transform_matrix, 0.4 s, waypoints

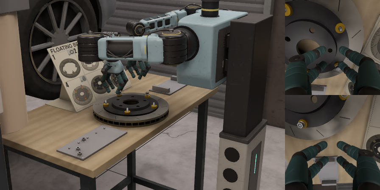R 463 -157 969, -1 -11 -99, 100 -6 0, 18, tips 19 -18 131, 19 16 131, -19 17 131, -19 -17 131. L 466 26 952, 2 -11 -99, 99 15 1, 25, tips 19 21 131, 19 -21 131, -19 -20 131, -19 20 131. Base. Camera -565 1375 1546, 52 -78 -35, -84 -55 0
right matrix: 0.062 0.998 -0.008 0.463 0.992 -0.062 -0.108 -0.157 -0.108 -0.002 -0.994 0.969; gripper: 0.018; thumb: 0.019 -0.018 0.131; index: 0.019 0.016 0.131; middle: -0.019 0.017 0.131; ring: -0.019 -0.017 0.131
left matrix: -0.152 0.988 0.022 0.466 0.982 0.154 -0.106 0.026 -0.109 0.006 -0.994 0.952; gripper: 0.025; thumb: 0.019 0.021 0.131; index: 0.019 -0.021 0.131; middle: -0.019 -0.020 0.131; ring: -0.019 0.020 0.131
base: 0.000 0.000 0.000

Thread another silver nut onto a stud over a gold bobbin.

right matrix: -0.548 0.834 0.059 0.505 0.830 0.551 -0.087 -0.066 -0.105 0.001 -0.994 0.961; gripper: 0.021; index: 0.019 0.018 0.131; middle: -0.019 0.019 0.131; ring: -0.019 -0.019 0.131
left matrix: -0.890 0.448 0.086 0.435 0.445 0.894 -0.051 0.151 -0.100 -0.007 -0.995 0.951; thumb: 0.019 0.020 0.131; ring: -0.019 0.021 0.131
